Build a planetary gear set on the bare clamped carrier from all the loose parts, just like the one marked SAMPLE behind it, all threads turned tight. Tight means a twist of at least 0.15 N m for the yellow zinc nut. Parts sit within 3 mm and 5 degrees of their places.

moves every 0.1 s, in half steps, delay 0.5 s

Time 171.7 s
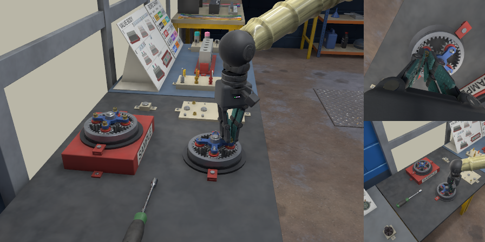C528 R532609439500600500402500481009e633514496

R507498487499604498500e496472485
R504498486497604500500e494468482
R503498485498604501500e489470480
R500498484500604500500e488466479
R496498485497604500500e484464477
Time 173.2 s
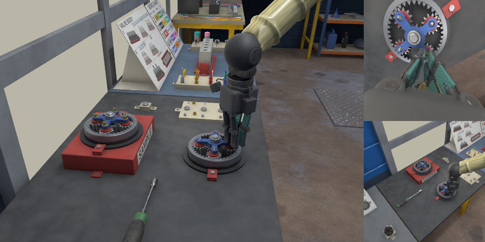C528 R534609431500600500592499540009e626489480

hold
hold
hold
hold
R499496498500500500510
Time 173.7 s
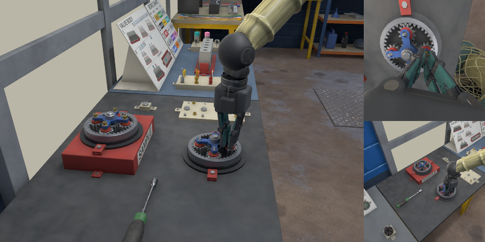C528 R531609432500600500587500451009e620478469

R499496498500500500505
hold
hold
R503502498502478499500
R509500495502434499500e515530532
R513500497500400500500e525548551
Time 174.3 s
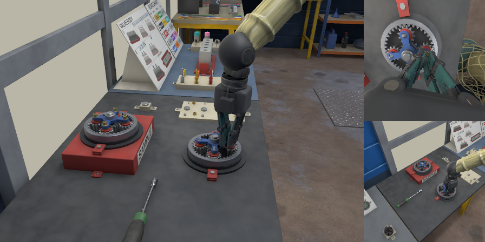C528 R531609432500600500586500450012e620477468

R516502500500390500500e529552553
R514500502501392502500e527550547
R511500501501392502500e526550543
R511498507500390500500e524548540
R512502508502392499500e523546535
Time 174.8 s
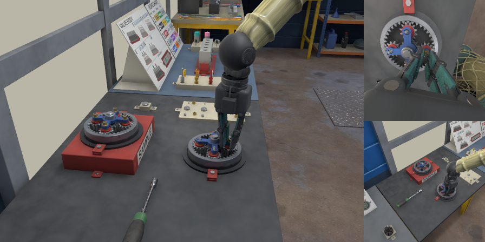C528 R532609431500600500595500470014e621479471

R507502509502396499500e519542531
R505500509502396499500e517540528
R502498512500396500500e517538525
R500500513500396500500e515534522
R500500513501396502500e512532518
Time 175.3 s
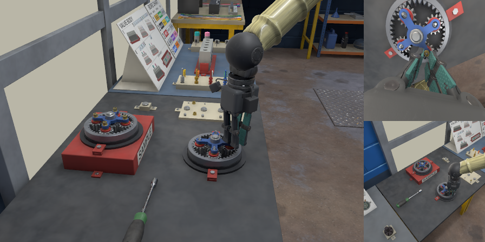C528 R535609432500600500576500565014e629493484

R496500511501396502500e508530517
R492498509503396500500e501528514
R490500510502396499500e497526512
R489500509502396499500e496526511
R488500504500396500500e493522508
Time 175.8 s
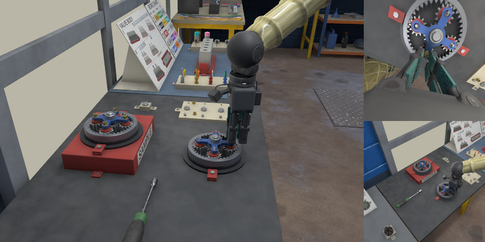C528 R537609435500600500489500599014e633504491

R488500502501396502500e495518507
R487500500501396502500e492518506
R489500499500406500500e491516505
R492500499500442500500e494508502
R496500498500480500485
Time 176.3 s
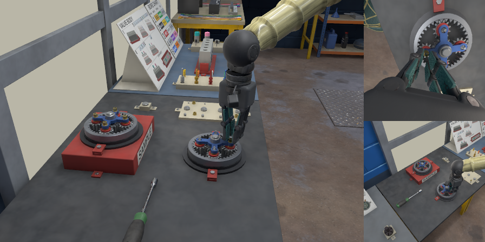C528 R535609438500600500412500547014e634511495

R500498497
hold
hold
R502498499501510502500
R506498501500548500500
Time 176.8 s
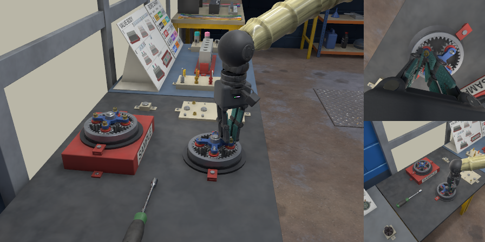C528 R532609439500600500406500467014e632515496

R510498500500584500500e509490498
R513498497500600500500e510488497
R512498496499604498500e508482494
R512498493497604500500e505478491
R510498490499604498500e503476490
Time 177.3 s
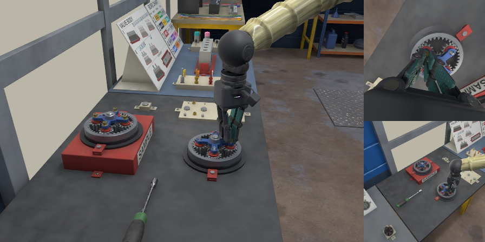C528 R532609438500600500405500468009e632515496

R508498488499604498500e498474488
R507498487497604500500e497474487
R504498486497604500500e495470484
R502498486497604500500e491470482
R498498484499604498500e487468480
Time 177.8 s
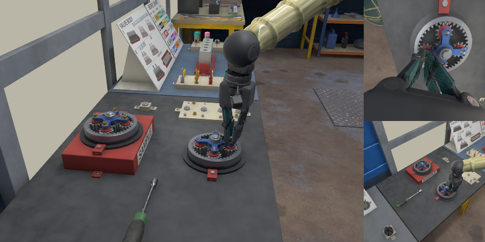C528 R535609438500600500415500553009e634511494

R496498485500604500500e484464477
R494498487498604501500e485462474
R492498486498606501500e482460471
R490498487498608501500e481458469
R488498492498608501500e477456465
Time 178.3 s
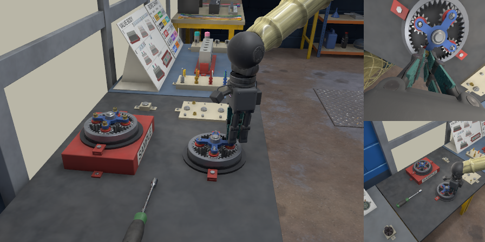C528 R537609435500600500496500600009e633503490

R487498493498608501500e475454461
R486498496500608500500e475454459
R486498498500610500500e474452451
R486498501500610500500e475450449
R490498503500576500500
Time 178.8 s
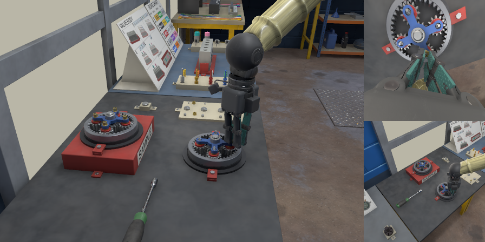C528 R535609432500600500581500559009e628492483

R496498501500532500500
hold
hold
R500498500501498502510
R500498500501498502504
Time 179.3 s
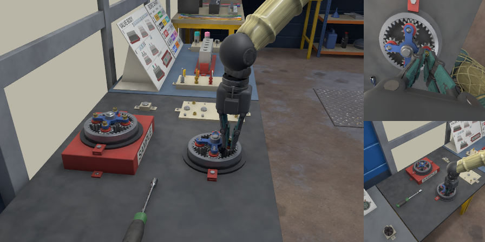C528 R532609431500600500593500462009e621480471

R502498499500500500500
hold
R503500500500484500500
R507500505500442500500e518530532
R510502510500406500500e528550552
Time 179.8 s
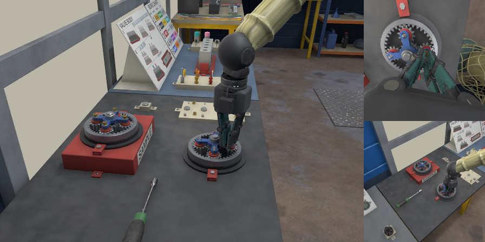C528 R531609432500600500586500450013e620478469

R510502515500394500500e528556554
R504502515503402500500e522550544
R501500507503438500500
R500500500500478500486
hold
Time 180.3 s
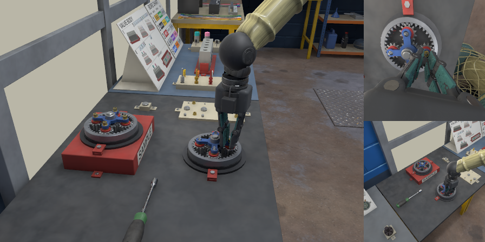C528 R532609432500600500594500467013e622480472

R500500500500500500500
hold
R499500498500506500500
R499500498500536500500
R499500498500568500500e489470476
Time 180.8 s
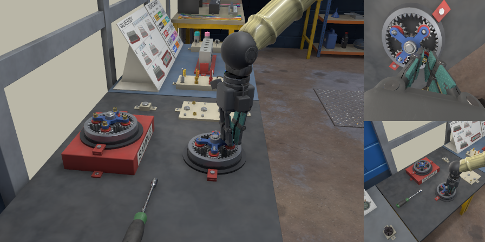C528 R533609435500600500595500533009e627490481

R499500498500582500500
R499500498500586500500e488462466
R500500500500586500500
R502498499499578498500e487464464
R502498499499550498500
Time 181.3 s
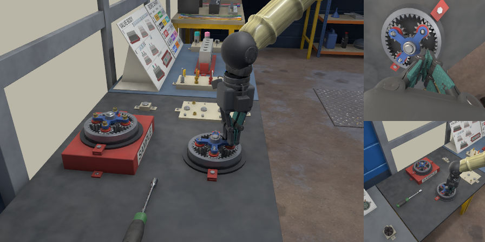C528 R533609435500600500597500523001e626489480

R500498497500520500500
hold
hold
R500494497500500500510
R500490497500500500508
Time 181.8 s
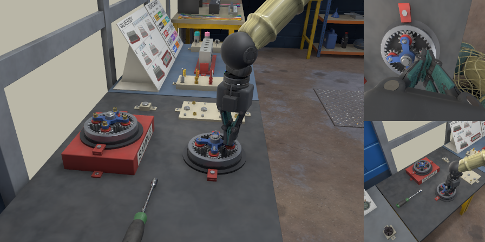C528 R533609435500600500586500450000e623479471

R500480497
R500468497498500501519e522496505
R500462497e524496504
R500464497e520494502
R502490499e504498499
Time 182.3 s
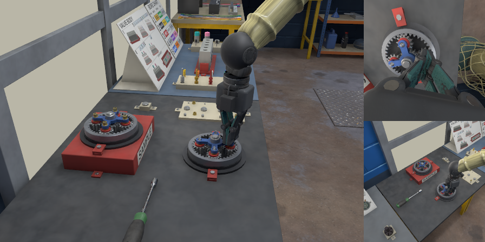C528 R533609435500600500582500443000e622477469

hold
hold
hold
hold
hold
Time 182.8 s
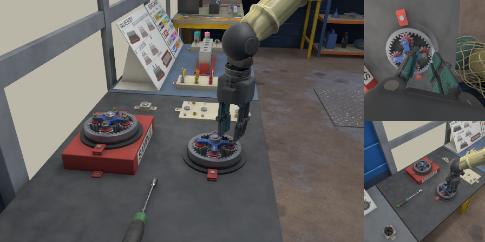C528 R533604434499600500582501443032e626476470

hold
hold
R500500500
hold
hold
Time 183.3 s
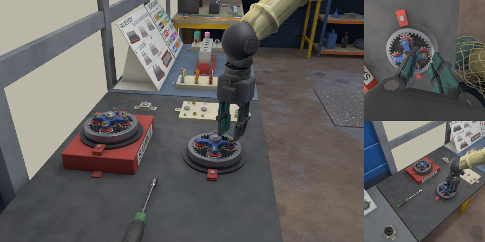C528 R533604435500600500582500443032e626476470

hold
R500490503502498499500
R497482510502492499503
R490488529500474500500e518524526
R484500554500456500500e519548546
R475512584500436500500e518564558
R467514600500422500500e516572559
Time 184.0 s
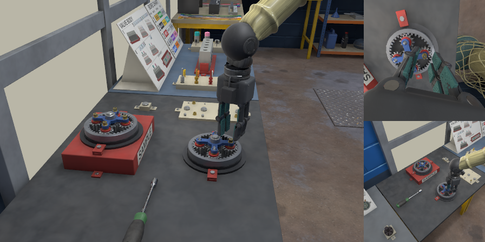C528 R533604435500600500582500443032e626476470

R467514603501416502500e513574556
R468514602503416500500e509568547
R468516602503418500500e503562539
R467516603503418500500e499560534
R467514603503418500500e494554528
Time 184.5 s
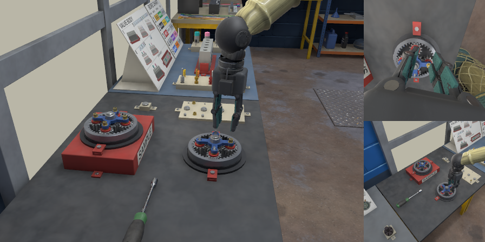C528 R529603446500600500596500471035e630485478

R468514602501418502500e490550523
R467514600501418502500e488548520
R467514600503418500500e482544516
R467514600503420500500e477542513
R469512593503424500500e475538510
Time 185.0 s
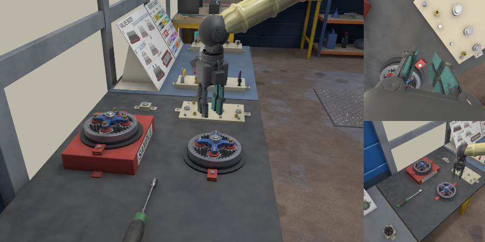C528 R521607474500600500589500546035e632503490

R473510585502432503500
R480506562502448503500
R487504538503468500500
R492500516503484500500
R495498504
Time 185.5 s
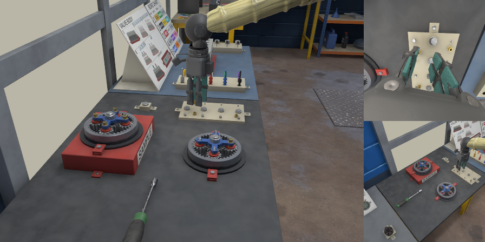C528 R512611502501600499532501595035e627516496

hold
hold
hold
hold
hold
